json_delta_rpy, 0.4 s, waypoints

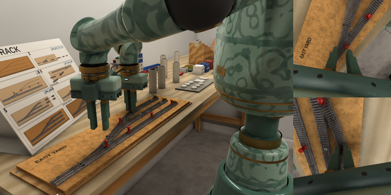R 408 -126 23, 0 0 -100, 87 -49 0, 9. L 495 101 69, 0 0 -100, -94 33 -1, 21. Base. Camera 434 662 318, -10 -94 -31, -99 11 -3

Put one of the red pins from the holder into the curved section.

{"right": {"position": {"x": -0.2, "y": -0.7, "z": -3.8}, "rotation": {"roll": -0.1, "pitch": 0.0, "yaw": -0.3}, "grip": 0.00}, "left": {"position": {"x": 0.9, "y": -0.3, "z": -0.2}, "rotation": {"roll": 0.5, "pitch": 0.4, "yaw": -0.3}}, "base": {"forward": 0.2, "left": 0.3, "turn_left": 0.0}}
